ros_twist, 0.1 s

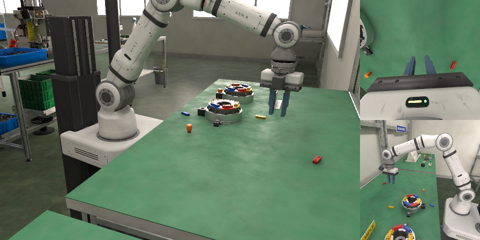R 628 101 93, -1 0 -100, 100 1 -1, 25. Base. Camera 848 -796 389, -50 79 -35, 84 54 1

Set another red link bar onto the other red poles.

twist: {linear: {x: 0.239, y: -0.145, z: -0.026}, angular: {x: -0.03, y: 0.02, z: -0.36}}
gripper: {position: 0.025}
cmd_vel: {linear: {x: 0.000, y: 0.000}, angular: {z: 0.00}}
